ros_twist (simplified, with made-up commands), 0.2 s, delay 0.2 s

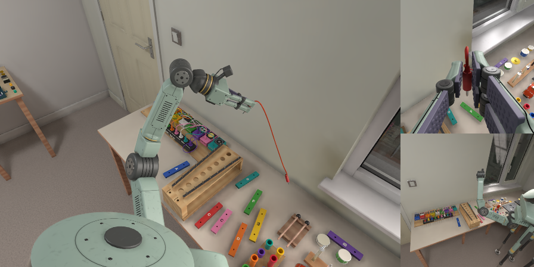R 684 -245 589, 11 -86 -50, -99 -12 0, 11. Base. Camera 1 -143 1108, 71 6 -70, 7 -100 -1

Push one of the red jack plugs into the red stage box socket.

twist: {linear: {x: 0.000, y: 0.000, z: 0.000}, angular: {x: 0.00, y: 0.00, z: 0.00}}
gripper: {position: 0.007}
cmd_vel: {linear: {x: 0.046, y: 0.059}, angular: {z: 0.00}}
